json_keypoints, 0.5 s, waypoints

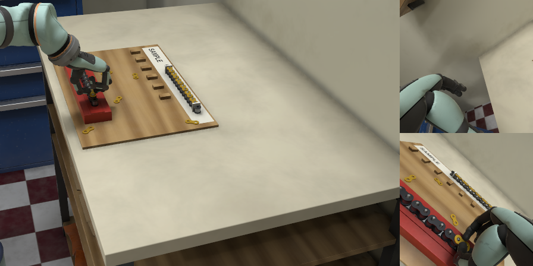R 336 -507 873, 4 9 -100, 92 -40 0, 0, tips 15 29 91, 16 46 92, 5 37 56. L 466 -56 1175, 0 0 -100, -100 0 0, 81, tips 13 10 103, 18 -89 104, 3 -90 105. Camera -212 -1378 1426, 59 60 -54, 73 -69 4
{"right": {"points": [331.6, -517.6, 992.2, 326.7, -502.5, 872.8, 345.5, -510.7, 872.7], "thumb": [14.9, 28.6, 90.7], "index": [16.0, 45.9, 91.8], "middle": [5.1, 37.4, 56.0]}, "left": {"points": [465.8, -55.7, 1294.9, 415.2, -55.5, 1175.0, 515.8, -55.6, 1174.8], "thumb": [12.7, 10.3, 103.3], "index": [17.8, -89.0, 104.3], "middle": [3.4, -89.5, 105.3]}}

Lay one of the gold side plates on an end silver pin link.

{"right": {"points": [331.2, -517.4, 993.3, 325.0, -501.8, 873.9, 346.1, -511.0, 873.8], "thumb": [14.9, 26.4, 90.5], "index": [15.8, 48.1, 91.6], "middle": [5.1, 37.4, 57.0]}, "left": {"points": [465.8, -55.9, 1294.9, 415.4, -55.8, 1174.9, 516.0, -55.8, 1174.8]}}
